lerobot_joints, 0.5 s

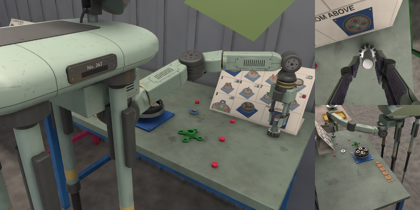R joints 7 106 94 61 75 94 -53, 728 -401 75, 0 0 -100, -27 -96 0, 33. Torso joints 621. Base. Camera -328 -575 600, 72 54 -44, 60 -80 1
{"j1.pos": 7.4, "j2.pos": 105.8, "j3.pos": 93.9, "j4.pos": 61.5, "j5.pos": 74.5, "j6.pos": 94.3, "j7.pos": -53.2, "grip.pos": 28, "t1.pos": 620.7, "forward.pos": 0.0, "left.pos": 0.0, "turn_left.pos": 0.0}

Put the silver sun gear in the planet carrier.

{"j1.pos": 7.4, "j2.pos": 105.8, "j3.pos": 93.9, "j4.pos": 61.4, "j5.pos": 74.5, "j6.pos": 94.3, "j7.pos": -53.2, "grip.pos": 8, "t1.pos": 620.7, "forward.pos": -0.1, "left.pos": 0.1, "turn_left.pos": 0.0}
